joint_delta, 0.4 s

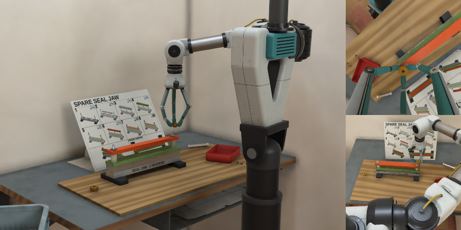R joints 92 52 -101 89 -89 80 -157, 548 -258 183, 0 0 -100, 97 22 0, 24, tips 0 -19 199, 15 9 199, -17 9 199. Torso joints 468. Base. Camera -739 1330 674, 62 -76 -22, -77 -63 0

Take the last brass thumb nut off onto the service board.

R472592460615453444699484t500510497i487492496m513492496 B500500500
